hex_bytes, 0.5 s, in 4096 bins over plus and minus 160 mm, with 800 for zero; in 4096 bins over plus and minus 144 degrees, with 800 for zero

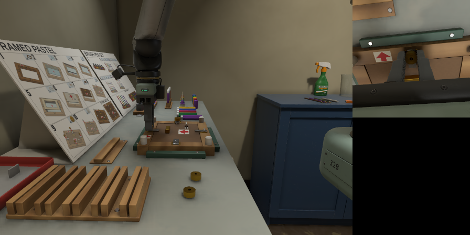R -77 174 632, 0 100 0, 4 0 100, 18. Base. Camera 219, 0 23 97, 100 0 0

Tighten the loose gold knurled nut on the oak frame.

8027FE8047FF804A1BB94800800800
